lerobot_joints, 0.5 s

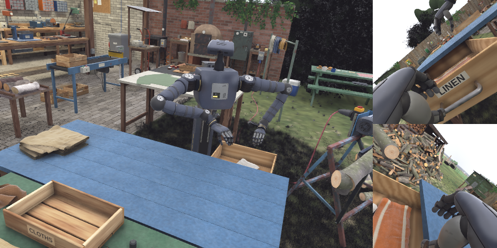R joints 71 50 -104 133 0 -53 82, 451 -56 887, 34 22 -92, 76 51 40, 56, tips 15 11 125, 21 82 126, 4 83 125, -12 83 122, -27 85 109. L joints 64 86 -147 120 70 51 -28, 260 268 770, 44 -37 -82, -63 52 -58, 30, tips 15 -25 125, 21 -69 125, 4 -70 126, -12 -70 121, -28 -72 109. Torso joints 671. Base. Camera 1848 -765 1621, -88 28 -38, 26 96 9
{"right_j1.pos": 71.4, "right_j2.pos": 50.1, "right_j3.pos": -103.9, "right_j4.pos": 133.2, "right_j5.pos": -0.3, "right_j6.pos": -52.9, "right_j7.pos": 81.9, "right_grip.pos": 59, "right_thumb_x.pos": 15.3, "right_thumb_y.pos": 11.2, "right_thumb_z.pos": 124.6, "right_index_x.pos": 20.8, "right_index_y.pos": 82.3, "right_index_z.pos": 125.6, "right_middle_x.pos": 3.8, "right_middle_y.pos": 82.7, "right_middle_z.pos": 125.0, "right_ring_x.pos": -12.1, "right_ring_y.pos": 83.0, "right_ring_z.pos": 121.9, "right_little_x.pos": -27.2, "right_little_y.pos": 84.9, "right_little_z.pos": 109.4, "left_j1.pos": 63.9, "left_j2.pos": 85.9, "left_j3.pos": -147.1, "left_j4.pos": 119.9, "left_j5.pos": 69.5, "left_j6.pos": 50.8, "left_j7.pos": -28.1, "left_grip.pos": 31, "left_thumb_x.pos": 14.5, "left_thumb_y.pos": -24.6, "left_thumb_z.pos": 124.6, "left_index_x.pos": 20.9, "left_index_y.pos": -69.3, "left_index_z.pos": 125.2, "left_middle_x.pos": 4.2, "left_middle_y.pos": -69.8, "left_middle_z.pos": 125.6, "left_ring_x.pos": -12.5, "left_ring_y.pos": -70.1, "left_ring_z.pos": 121.2, "left_little_x.pos": -27.6, "left_little_y.pos": -72.0, "left_little_z.pos": 109.5, "t1.pos": 671.2, "forward.pos": 0.0, "left.pos": 0.0, "turn_left.pos": 0.0}

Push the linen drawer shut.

{"right_j1.pos": 70.4, "right_j2.pos": 52.3, "right_j3.pos": -103.3, "right_j4.pos": 132.8, "right_j5.pos": -3.0, "right_j6.pos": -52.6, "right_j7.pos": 83.3, "right_grip.pos": 58, "right_thumb_x.pos": 15.6, "right_thumb_y.pos": 10.7, "right_thumb_z.pos": 124.5, "right_index_x.pos": 20.6, "right_index_y.pos": 82.2, "right_index_z.pos": 125.6, "right_middle_x.pos": 3.8, "right_middle_y.pos": 82.5, "right_middle_z.pos": 124.9, "right_ring_x.pos": -12.1, "right_ring_y.pos": 83.1, "right_ring_z.pos": 121.9, "right_little_x.pos": -27.1, "right_little_y.pos": 84.9, "right_little_z.pos": 109.5, "left_j1.pos": 47.5, "left_j2.pos": 75.7, "left_j3.pos": -135.4, "left_j4.pos": 117.5, "left_j5.pos": 79.0, "left_j6.pos": 57.0, "left_j7.pos": -37.5, "left_grip.pos": 31, "left_thumb_x.pos": 14.7, "left_thumb_y.pos": -24.4, "left_thumb_z.pos": 124.6, "left_index_x.pos": 20.8, "left_index_y.pos": -68.8, "left_index_z.pos": 125.2, "left_middle_x.pos": 4.2, "left_middle_y.pos": -69.8, "left_middle_z.pos": 125.6, "left_ring_x.pos": -12.5, "left_ring_y.pos": -70.0, "left_ring_z.pos": 121.1, "left_little_x.pos": -27.7, "left_little_y.pos": -72.1, "left_little_z.pos": 109.5, "t1.pos": 671.0, "forward.pos": 0.0, "left.pos": 0.0, "turn_left.pos": 0.0}
